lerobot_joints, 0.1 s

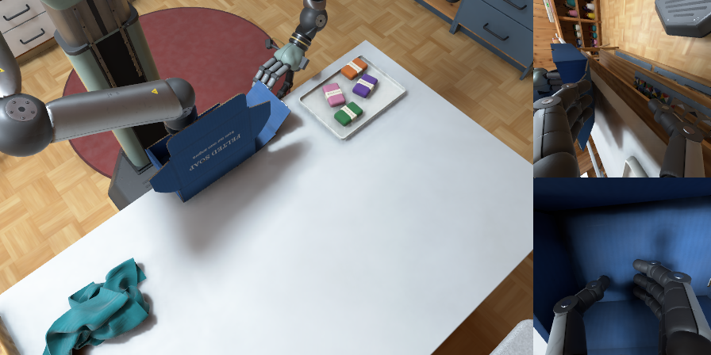R joints 77 14 -114 99 -65 -18 86, 420 -39 841, 0 0 -100, 3 100 0, 33, tips 0 -27 145, 23 24 147, 0 24 147, -23 24 147. L joints 49 72 -116 95 2 34 24, 350 264 823, 16 -81 -56, 1 57 -82, 83, tips 0 48 145, 23 -53 147, 0 -52 147, -23 -53 148. Torso joints 855. Base. Camera 1003 -242 1841, -39 28 -88, 64 77 -4
{"right_j1.pos": 76.6, "right_j2.pos": 13.7, "right_j3.pos": -114.4, "right_j4.pos": 98.8, "right_j5.pos": -64.5, "right_j6.pos": -18.3, "right_j7.pos": 85.7, "right_grip.pos": 26, "right_thumb_x.pos": 0.0, "right_thumb_y.pos": -26.8, "right_thumb_z.pos": 145.0, "right_index_x.pos": 23.0, "right_index_y.pos": 24.2, "right_index_z.pos": 146.6, "right_middle_x.pos": 0.0, "right_middle_y.pos": 24.4, "right_middle_z.pos": 146.6, "right_ring_x.pos": -23.0, "right_ring_y.pos": 23.6, "right_ring_z.pos": 146.6, "left_j1.pos": 49.5, "left_j2.pos": 72.2, "left_j3.pos": -115.9, "left_j4.pos": 95.2, "left_j5.pos": 1.9, "left_j6.pos": 33.6, "left_j7.pos": 24.1, "left_grip.pos": 65, "left_thumb_x.pos": 0.0, "left_thumb_y.pos": 48.0, "left_thumb_z.pos": 145.5, "left_index_x.pos": 23.0, "left_index_y.pos": -52.8, "left_index_z.pos": 147.1, "left_middle_x.pos": 0.0, "left_middle_y.pos": -52.2, "left_middle_z.pos": 147.3, "left_ring_x.pos": -23.0, "left_ring_y.pos": -52.7, "left_ring_z.pos": 147.5, "t1.pos": 855.3, "forward.pos": 0.0, "left.pos": 0.0, "turn_left.pos": 0.0}

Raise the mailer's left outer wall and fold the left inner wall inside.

{"right_j1.pos": 75.9, "right_j2.pos": 13.7, "right_j3.pos": -115.0, "right_j4.pos": 98.1, "right_j5.pos": -63.7, "right_j6.pos": -18.9, "right_j7.pos": 85.0, "right_grip.pos": 23, "right_thumb_x.pos": 0.0, "right_thumb_y.pos": -23.7, "right_thumb_z.pos": 144.2, "right_index_x.pos": 23.0, "right_index_y.pos": 21.7, "right_index_z.pos": 146.9, "right_middle_x.pos": 0.0, "right_middle_y.pos": 23.8, "right_middle_z.pos": 146.9, "right_ring_x.pos": -23.0, "right_ring_y.pos": 24.1, "right_ring_z.pos": 146.9, "left_j1.pos": 52.5, "left_j2.pos": 73.1, "left_j3.pos": -114.9, "left_j4.pos": 99.6, "left_j5.pos": -2.5, "left_j6.pos": 32.5, "left_j7.pos": 24.9, "left_grip.pos": 40, "left_thumb_x.pos": 0.0, "left_thumb_y.pos": 26.5, "left_thumb_z.pos": 143.0, "left_index_x.pos": 23.0, "left_index_y.pos": -40.7, "left_index_z.pos": 147.1, "left_middle_x.pos": 0.0, "left_middle_y.pos": -41.2, "left_middle_z.pos": 147.2, "left_ring_x.pos": -23.0, "left_ring_y.pos": -41.6, "left_ring_z.pos": 147.5, "t1.pos": 854.4, "forward.pos": 0.0, "left.pos": 0.0, "turn_left.pos": 0.0}
